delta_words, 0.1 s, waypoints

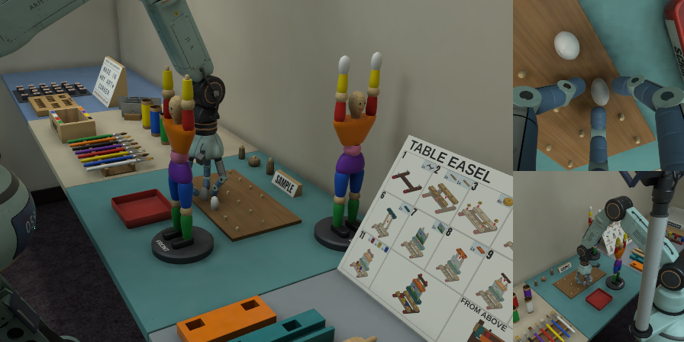R -115 553 1159, -1 100 -1, -86 0 51, 32, tips 0 -24 146, 21 12 147, -21 12 147. Base. Camera 593, 1 40 92, 100 -2 0

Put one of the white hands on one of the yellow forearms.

R down 6 tipaway 0 close 9t500505500i496498500m504498500 B500501500
